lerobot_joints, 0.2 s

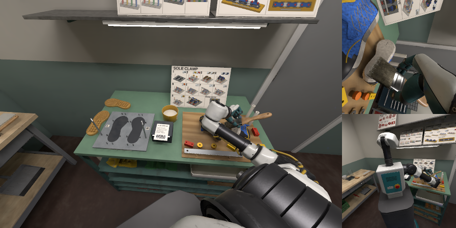R joints -10 51 111 -9 -108 35, 273 -583 155, -57 -51 -64, 67 -75 0, 45, tips 14 16 124, 23 76 126, 7 76 125, -10 43 56, -22 42 51. Torso joints 415. Base. Head -30 45. Camera 64 -47 670, 61 -35 -71, -50 -87 0
{"j1.pos": -10.3, "j2.pos": 50.8, "j3.pos": 110.8, "j4.pos": -9.0, "j5.pos": -108.2, "j6.pos": 34.8, "grip.pos": 47, "thumb_x.pos": 14.0, "thumb_y.pos": 16.4, "thumb_z.pos": 124.2, "index_x.pos": 22.9, "index_y.pos": 76.2, "index_z.pos": 125.7, "middle_x.pos": 6.6, "middle_y.pos": 76.4, "middle_z.pos": 125.3, "ring_x.pos": -10.0, "ring_y.pos": 43.2, "ring_z.pos": 55.8, "little_x.pos": -21.8, "little_y.pos": 41.6, "little_z.pos": 50.6, "t1.pos": 414.7, "forward.pos": 0.0, "left.pos": 0.0, "turn_left.pos": 0.0, "pan.pos": -30.0, "tilt.pos": 44.9}

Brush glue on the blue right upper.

{"j1.pos": -7.1, "j2.pos": 48.4, "j3.pos": 107.3, "j4.pos": -11.2, "j5.pos": -105.8, "j6.pos": 31.6, "grip.pos": 32, "thumb_x.pos": 17.2, "thumb_y.pos": 47.3, "thumb_z.pos": 116.2, "index_x.pos": 21.4, "index_y.pos": 60.2, "index_z.pos": 122.7, "middle_x.pos": 6.0, "middle_y.pos": 61.1, "middle_z.pos": 120.3, "ring_x.pos": -10.2, "ring_y.pos": 43.5, "ring_z.pos": 55.7, "little_x.pos": -21.4, "little_y.pos": 41.6, "little_z.pos": 50.5, "t1.pos": 414.7, "forward.pos": 0.0, "left.pos": -0.1, "turn_left.pos": 0.0, "pan.pos": -29.9, "tilt.pos": 44.9}
